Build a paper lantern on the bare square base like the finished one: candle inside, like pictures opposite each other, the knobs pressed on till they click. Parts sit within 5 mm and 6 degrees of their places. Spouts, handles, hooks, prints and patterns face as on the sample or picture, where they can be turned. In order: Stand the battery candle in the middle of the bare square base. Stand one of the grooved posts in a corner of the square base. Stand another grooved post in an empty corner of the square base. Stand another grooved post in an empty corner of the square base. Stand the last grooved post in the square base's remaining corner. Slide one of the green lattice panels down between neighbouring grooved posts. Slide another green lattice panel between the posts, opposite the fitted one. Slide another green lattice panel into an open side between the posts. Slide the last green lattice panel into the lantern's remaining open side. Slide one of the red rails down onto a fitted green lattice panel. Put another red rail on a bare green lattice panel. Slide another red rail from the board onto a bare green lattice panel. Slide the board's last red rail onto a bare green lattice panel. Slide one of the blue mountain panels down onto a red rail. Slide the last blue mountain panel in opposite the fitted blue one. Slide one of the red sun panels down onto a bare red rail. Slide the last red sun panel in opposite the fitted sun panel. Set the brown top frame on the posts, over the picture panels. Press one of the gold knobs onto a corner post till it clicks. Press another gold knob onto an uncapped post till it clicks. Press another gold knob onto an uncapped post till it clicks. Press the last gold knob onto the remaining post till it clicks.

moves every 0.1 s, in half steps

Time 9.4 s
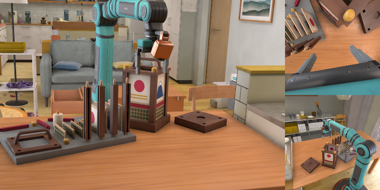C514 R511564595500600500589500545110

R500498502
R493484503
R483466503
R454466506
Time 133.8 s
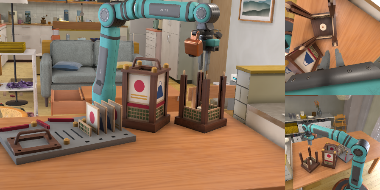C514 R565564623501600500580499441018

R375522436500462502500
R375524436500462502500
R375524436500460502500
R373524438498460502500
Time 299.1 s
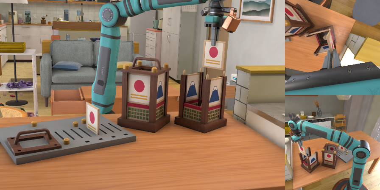C514 R584541658500600500571500570005

R496510501
R496512501
R498512502
R498512502
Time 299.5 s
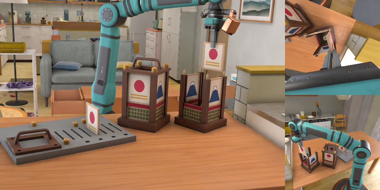C514 R583543658500600500571500570005

R498510500
R496510499
R496510499
R498512502
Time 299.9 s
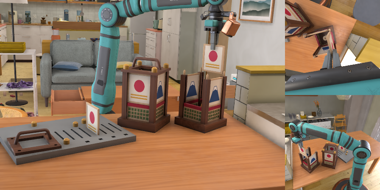C514 R583546658500600500571500570005

R498512502
R498510502
R496510501
R496508501
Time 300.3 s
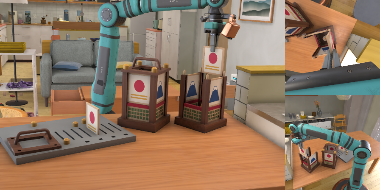C514 R584548658500600500571500570005

hold
hold
hold
hold
R498518502
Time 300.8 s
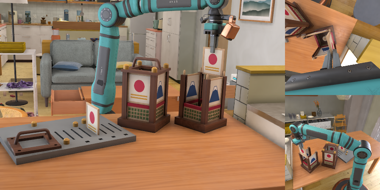C514 R583549658500600500571500570005

R498538502
R500562500
R498572500498498500500
R498578500
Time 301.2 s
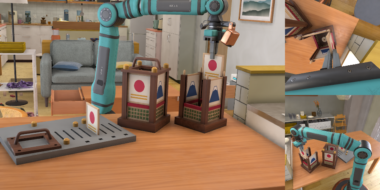C514 R584558658500600500571500570005

R498580502
R498580502500500500500
R500576502
R498564502
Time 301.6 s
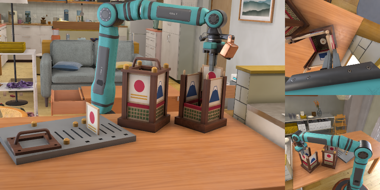C514 R584571658500600499571500571005

R498548502
R498532502
R498522502
R498512500
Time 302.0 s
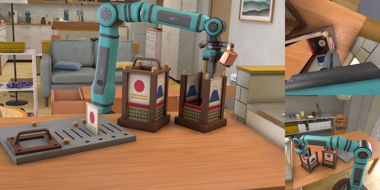C514 R584579658500600499571500571005

hold
hold
hold
R498498502500500500513
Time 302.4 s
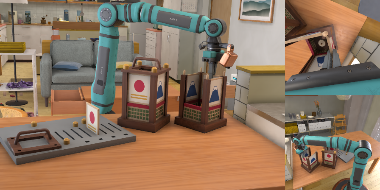C514 R584580658500600500571500570009

hold
hold
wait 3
R498474500
R494448499
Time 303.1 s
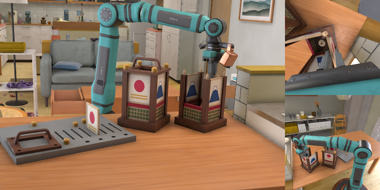C514 R584578658500600500571500571018

R478422488
R456412474500502500500
R425422455500504500500
R401444438500506500500
